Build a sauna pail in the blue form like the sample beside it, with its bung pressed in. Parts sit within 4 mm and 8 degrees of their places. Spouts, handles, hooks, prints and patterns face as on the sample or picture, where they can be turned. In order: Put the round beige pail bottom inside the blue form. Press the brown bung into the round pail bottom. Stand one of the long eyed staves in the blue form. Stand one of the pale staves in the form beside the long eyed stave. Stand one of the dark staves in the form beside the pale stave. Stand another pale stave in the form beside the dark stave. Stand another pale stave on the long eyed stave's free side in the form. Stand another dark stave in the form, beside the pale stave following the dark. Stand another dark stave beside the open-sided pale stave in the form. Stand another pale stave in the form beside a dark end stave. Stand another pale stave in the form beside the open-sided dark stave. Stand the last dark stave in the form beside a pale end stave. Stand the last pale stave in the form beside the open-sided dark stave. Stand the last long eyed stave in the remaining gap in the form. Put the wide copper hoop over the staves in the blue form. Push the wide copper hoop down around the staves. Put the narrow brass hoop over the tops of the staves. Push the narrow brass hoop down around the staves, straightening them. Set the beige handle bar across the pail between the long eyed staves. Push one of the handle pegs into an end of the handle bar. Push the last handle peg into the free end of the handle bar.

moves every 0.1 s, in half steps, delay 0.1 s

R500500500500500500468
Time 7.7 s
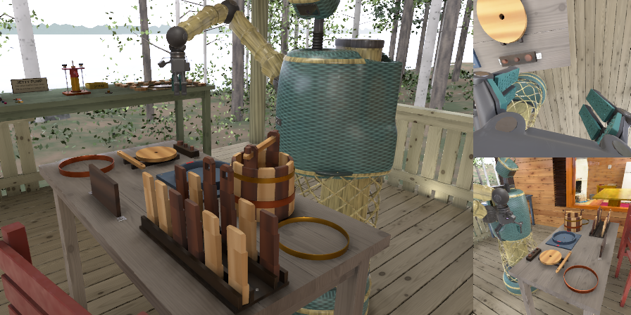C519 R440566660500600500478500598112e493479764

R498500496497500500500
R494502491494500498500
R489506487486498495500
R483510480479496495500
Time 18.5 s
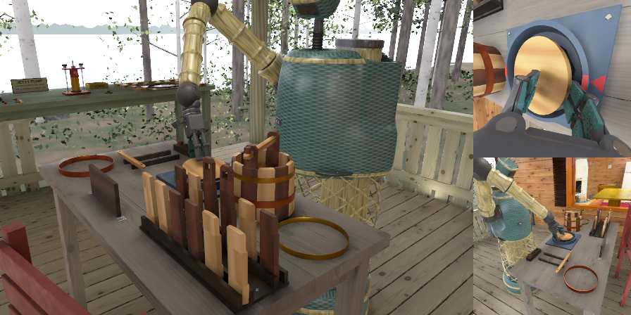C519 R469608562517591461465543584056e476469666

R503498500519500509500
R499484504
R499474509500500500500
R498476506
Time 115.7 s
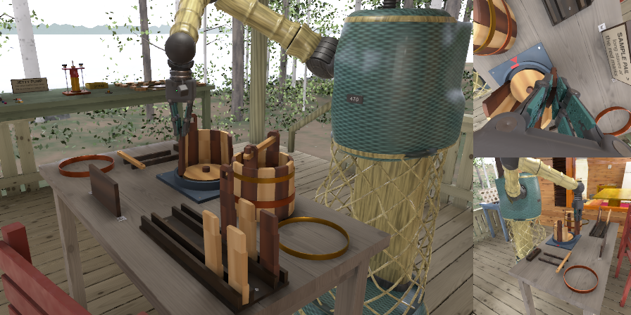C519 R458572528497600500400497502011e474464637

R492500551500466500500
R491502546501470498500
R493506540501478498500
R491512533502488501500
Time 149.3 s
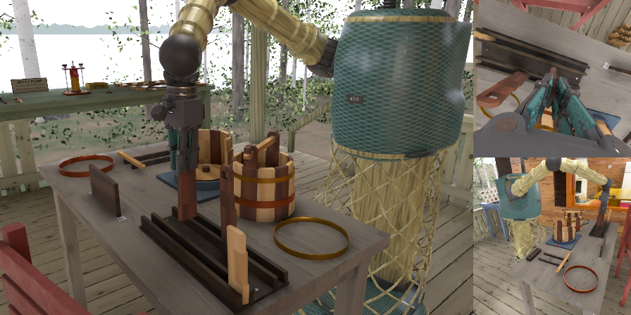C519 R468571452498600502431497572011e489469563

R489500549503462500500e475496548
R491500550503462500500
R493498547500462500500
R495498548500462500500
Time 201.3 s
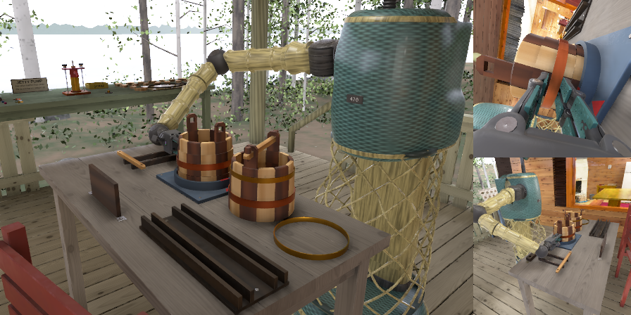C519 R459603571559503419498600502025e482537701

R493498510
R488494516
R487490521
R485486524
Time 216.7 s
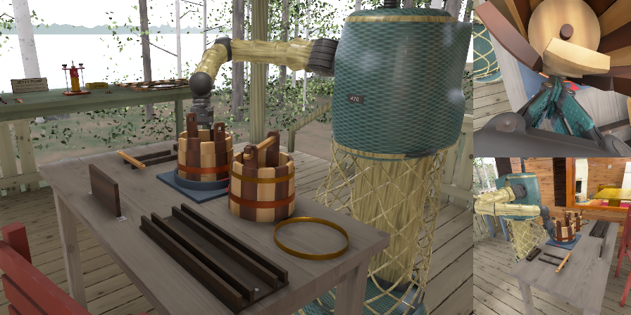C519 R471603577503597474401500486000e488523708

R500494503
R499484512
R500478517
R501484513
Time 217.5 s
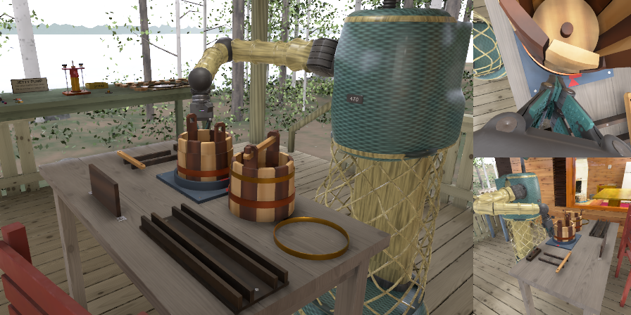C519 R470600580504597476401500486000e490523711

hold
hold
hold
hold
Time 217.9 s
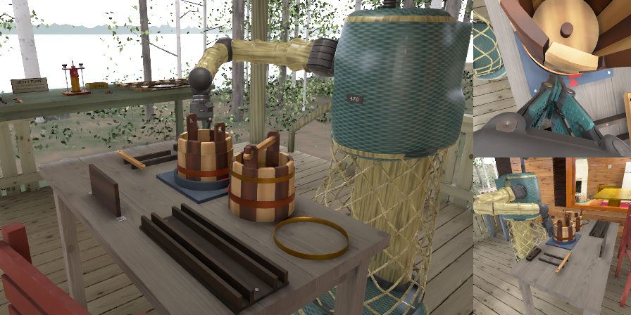C519 R470599580504597476401500486000e490523710

hold
hold
hold
R502486501
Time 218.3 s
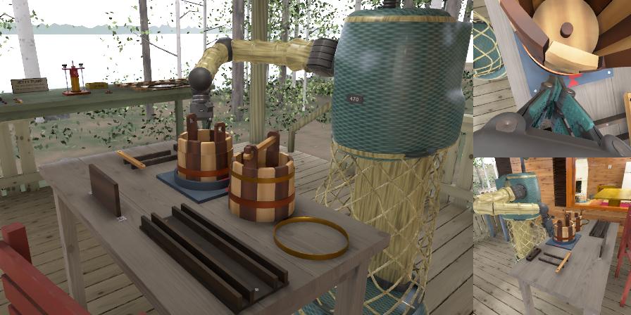C519 R470599580504597476401500486000e490523710

R500468503
R500446507
R500430510
R499414512
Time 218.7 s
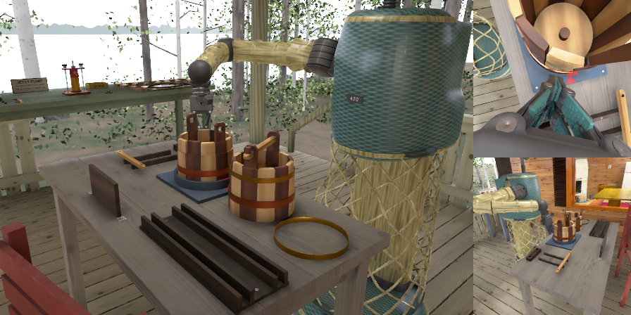C519 R470589581503597475401500486000e492523713

R500408510
R500414503502502501500
R499424494503506500500
R498426479506512499500
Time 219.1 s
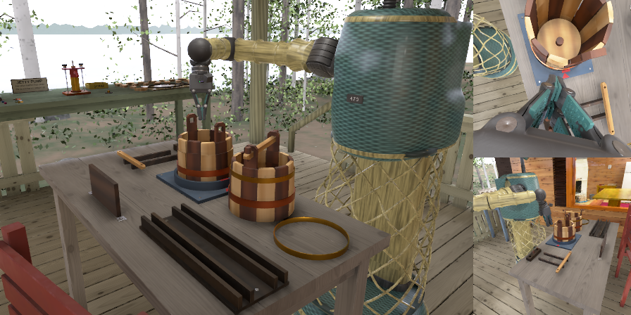C519 R470573583502597476401499487000e493522714

R498428462510518500500e460460453
R498442444512520501500e448456432
R496464430510520500500e446448421
R492482415510520500500e442440406
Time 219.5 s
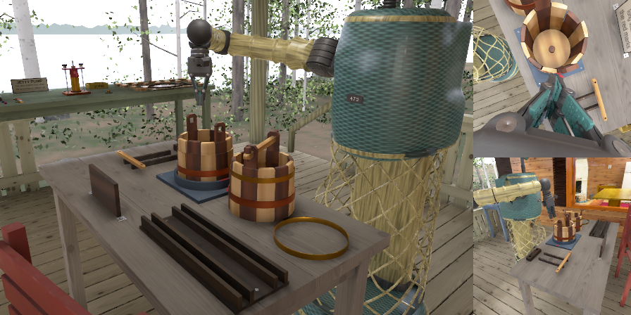C519 R469559574500598482400500500000e486515705

R492494403510522500500
R493506394511522498500
R493510394511522498500
R494520396511524498500
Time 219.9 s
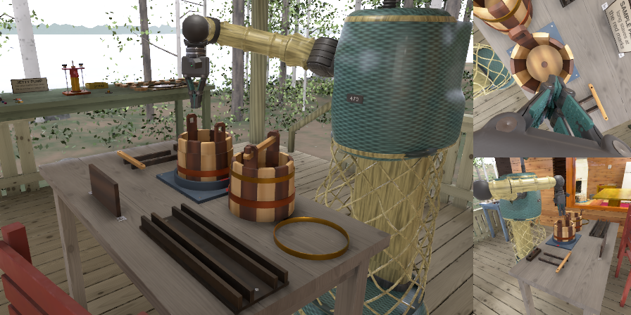C519 R467559550499600492402500519000e471499675

R493530404511524498500e464474380
R494534414508520499500e472488393
R496536428506516499500e479494413
R497542453503512500500e486504445
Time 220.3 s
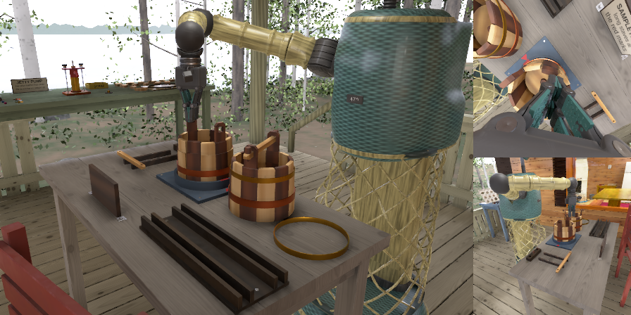C519 R466565533500600499405500532000e465495656

R499552477
R499548494
R500536500
R502518501500500500500
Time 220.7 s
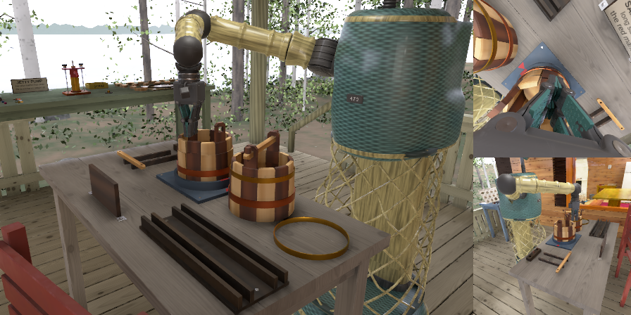C519 R465575528500600500407500536000e463497647

hold
R501500498
R500500500
hold
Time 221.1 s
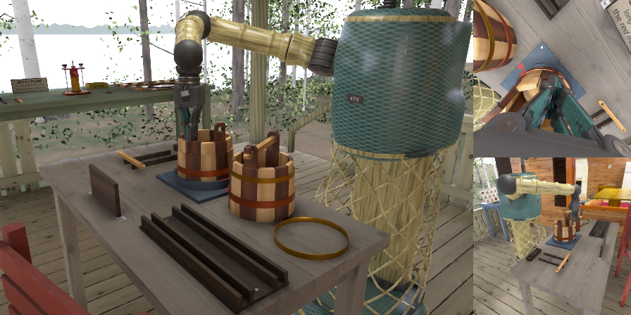C519 R465576528500600500407500536000e463497647

hold
R503502500
R503506500
R503510500
R501510498
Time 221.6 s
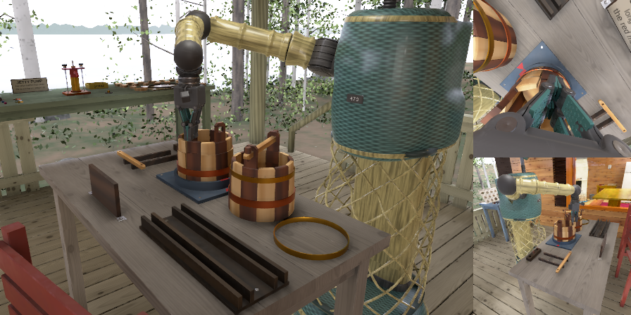C519 R466577528500600500407500536000e463497647

R501512498
R501512498
R503510500
R500500500
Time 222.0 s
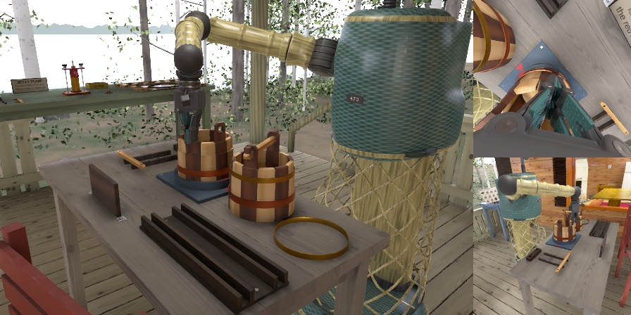C519 R466579528500600500407500536000e462498646

R500500500
hold
hold
hold
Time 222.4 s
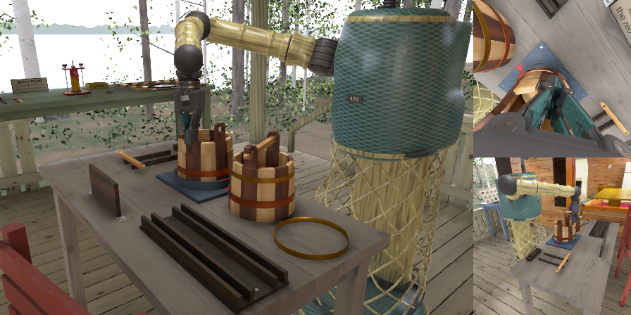C519 R466579528500600500407500536000e463498646

hold
R503504500
R503508500
R501508496
R499508494
R499508492
R497506490
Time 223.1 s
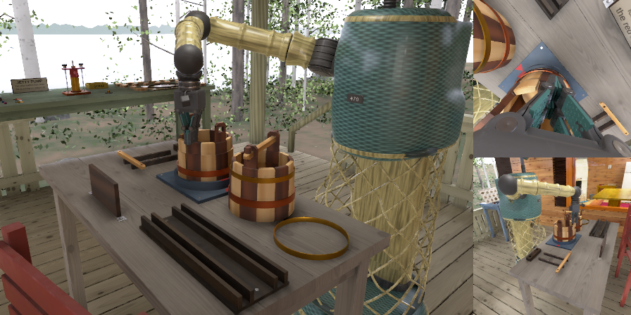C519 R465579527500600500407500536000e462497645

R498500493
R500490497
R500478500
R502466501
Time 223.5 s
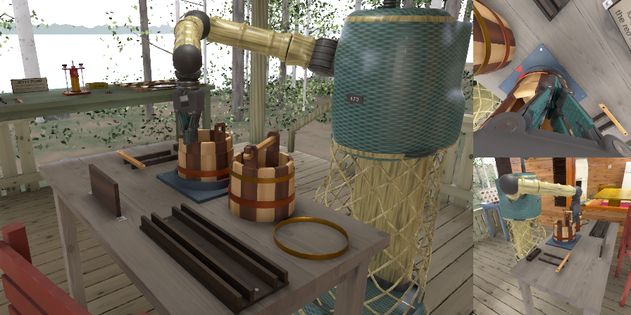C519 R465579526500600500407500536000e462497644

R503462500e502492507
R501464498
R498478499
hold
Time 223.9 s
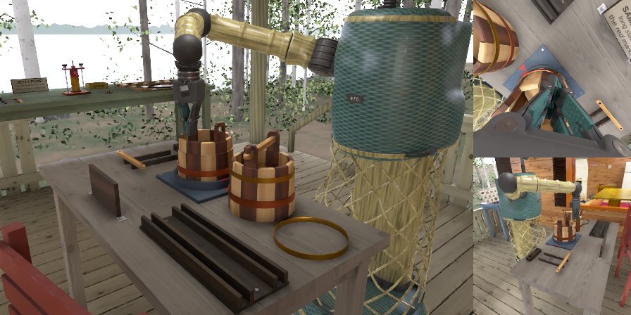C519 R465572526500600500407500536000e463495645

hold
R503500500
hold
hold
R504492505
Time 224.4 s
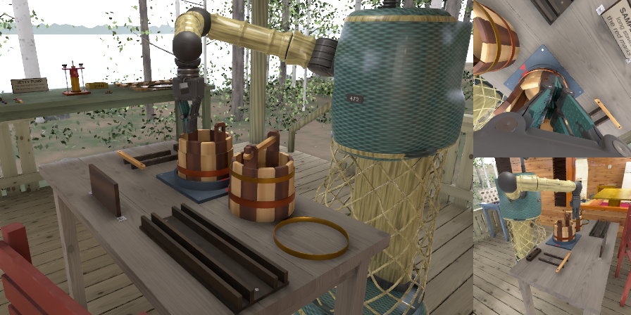C519 R465571527500600500407500536000e463494645

R507488507
R507504507500498500500
R505526504
R500536500
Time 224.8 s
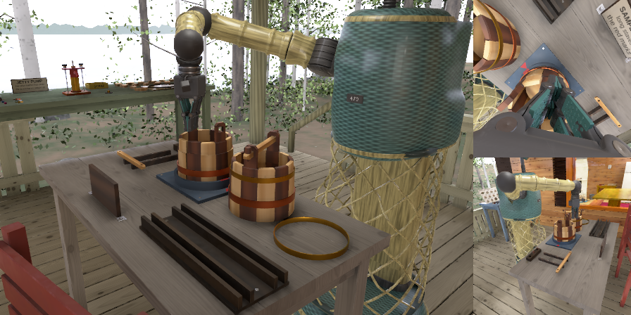C519 R466571528500600500406500535000e463494647

R501532498
R501518498
hold
hold
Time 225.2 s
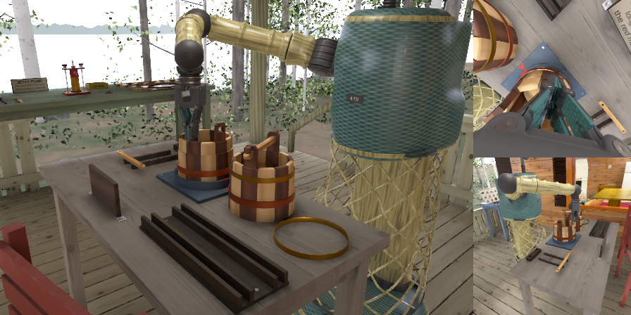C519 R466576528500600500406500535000e463495646

hold
R502502501
R503506500e498510503
R504510498
R503512500
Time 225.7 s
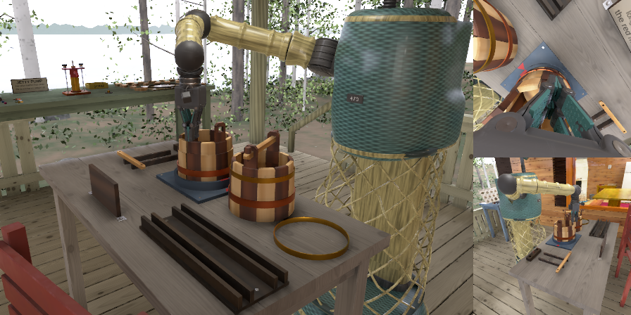C519 R466577528500600500406500535000e463496646

R503512500
R503510500
R501510498
R500512500
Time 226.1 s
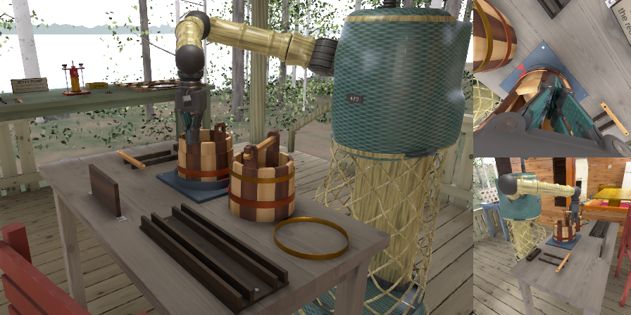C519 R467579528500600500406500535000e462497645

R500500500
hold
hold
hold
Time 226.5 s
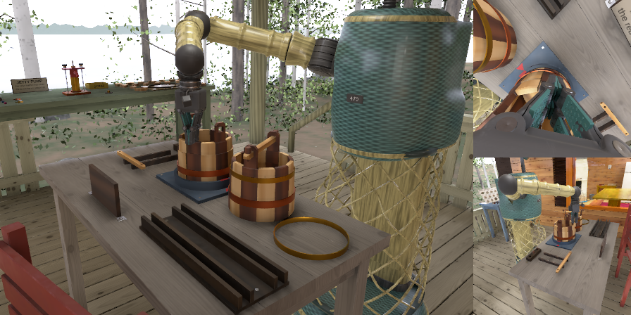C519 R466579528500600500406500535000e463497645

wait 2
R500504500
R500510500
R502516501
R502522501
R502530501
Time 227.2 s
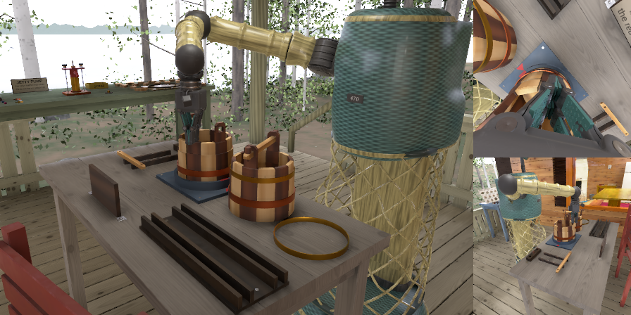C519 R466579528500600500406500535000e462497645

R502534501
R502536501
hold
hold
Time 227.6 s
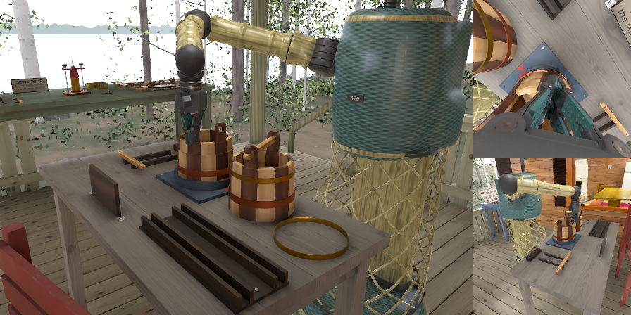C519 R467580528500600500406500535000e462497645

R500536507
R502536511
hold
R503536510
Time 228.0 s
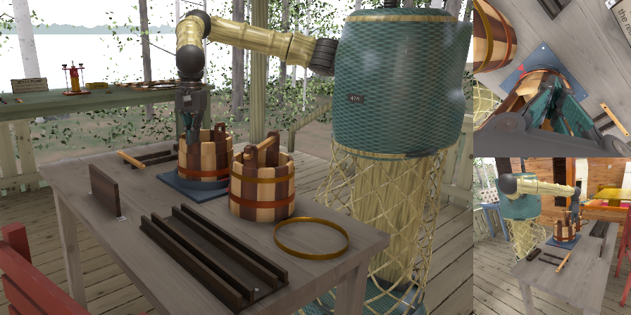C519 R467580528500600499406500535000e463497646

R503536510
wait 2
R503536512
R505536516
hold
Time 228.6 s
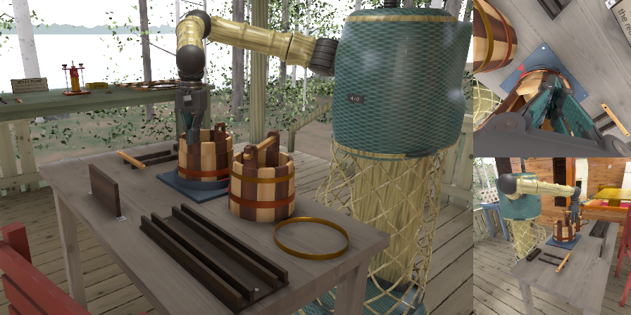C519 R468580529500600500407500535000e463497647

hold
hold
R494526501
R494518501e498514506
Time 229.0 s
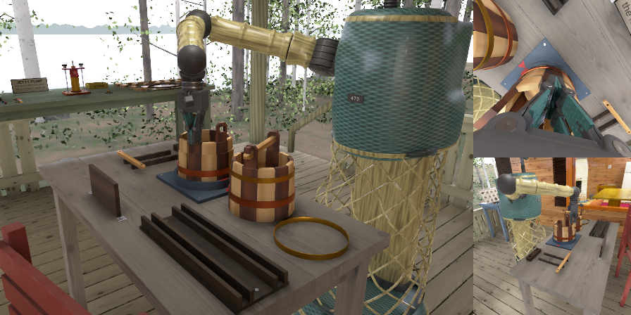C519 R468580530500600501407500535000e463497647

R494512501
R497508500
R497506500499500502500
hold
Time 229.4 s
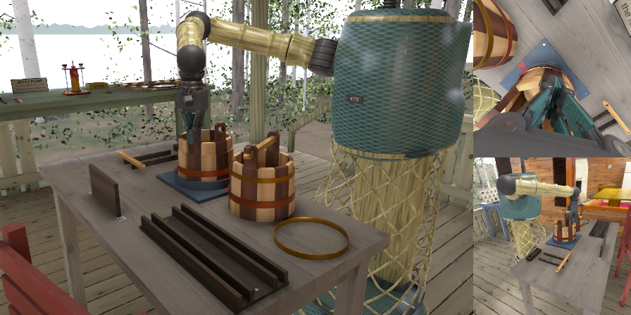C519 R468580530500600500406500535000e463498647

hold
R500508500
R500508497
R496508492
R494508488
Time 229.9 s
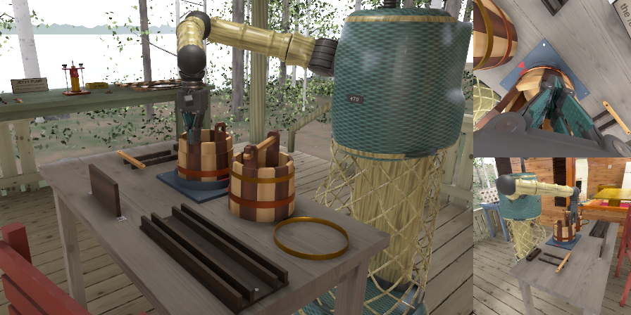C519 R467580530500600500406500535000e463497647

R492508484
R495506484
R495500489
R498490496
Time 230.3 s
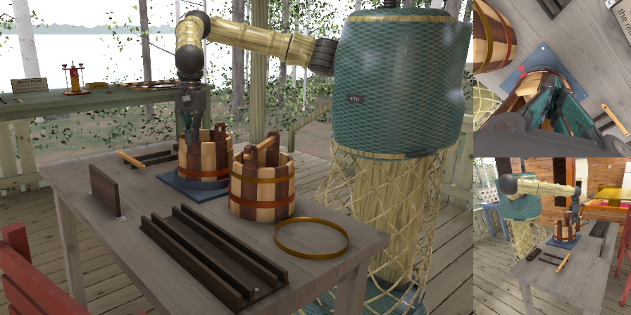C519 R466580527500600500406500535000e462497644

R498478499
R500468500
R501462498e502492507
R503464500
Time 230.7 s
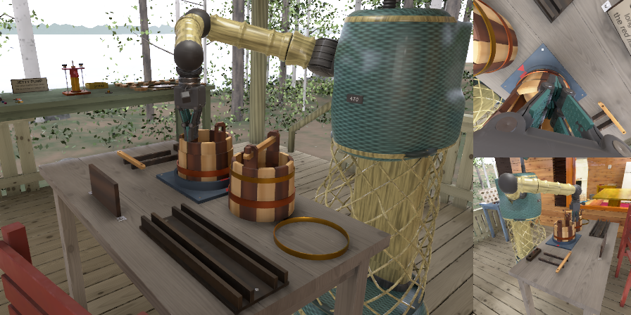C519 R466575527500600500406500535000e463495645

R500478500
hold
hold
hold
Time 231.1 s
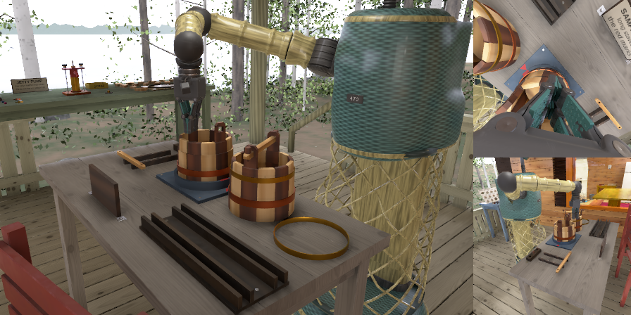C519 R466571526500600500406500535000e463494645

hold
R497502490504502498500
R489504477508506496500
R480508463514508495500
R475512457515510493500e493500428
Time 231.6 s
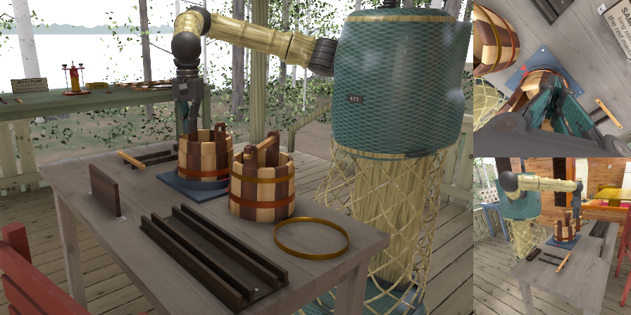C519 R464571523502600504407500538000e463492638

R478512462514510495500e494504434
R484514471510508497500
R492526484506504499500
R498542496503502500500
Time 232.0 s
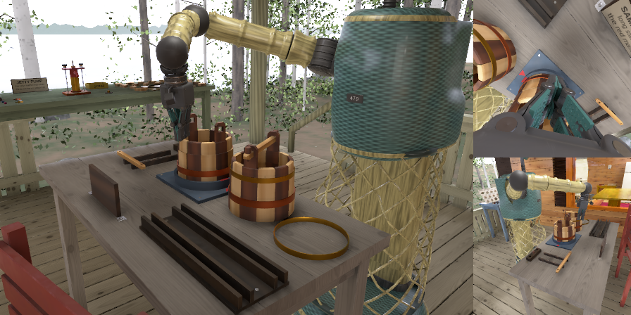C519 R460574516506599513410500544000e462494626

R502562507e494528498
R506578512e492538501
R508582513e492538504
R506570509e494530498
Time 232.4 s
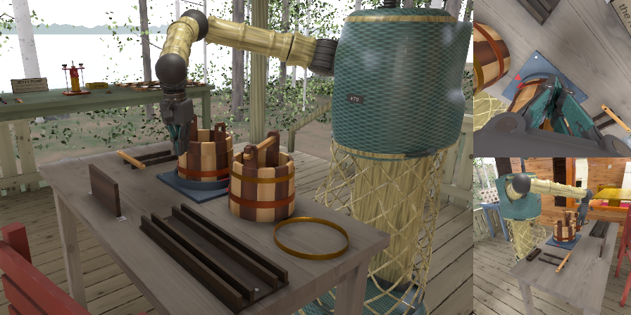C519 R460589518507599514410500544000e460500626

R505552506
R504536505
R502518504
hold
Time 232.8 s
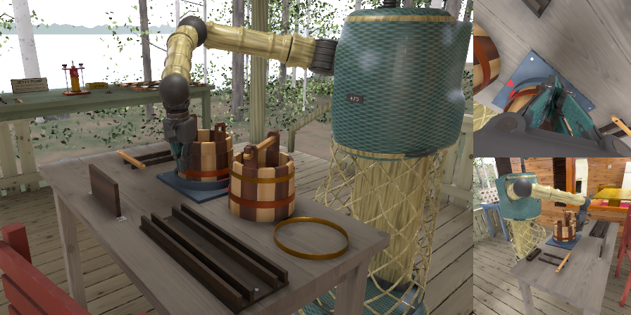C519 R461599519506599514410500544000e460503625

hold
hold
R505504506
R508510513
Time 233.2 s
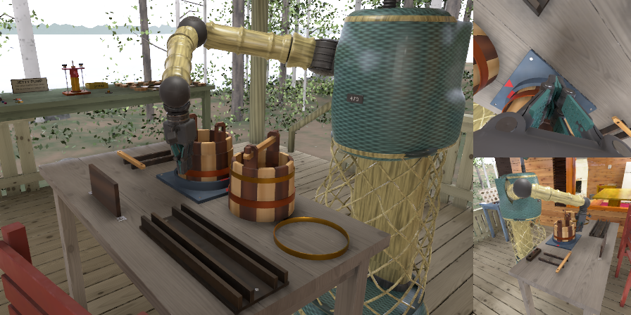C519 R461599519506599513410500544000e460504626

R506512509
R502512504
R500512500
R500512500
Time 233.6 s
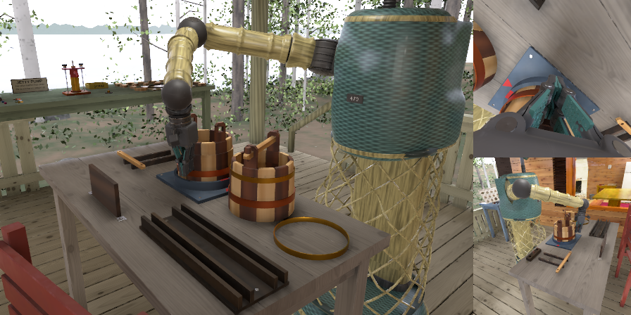C519 R462602521506599513410500544000e459504627

R500512500
R502516501e498514503
R500520503
R500524503
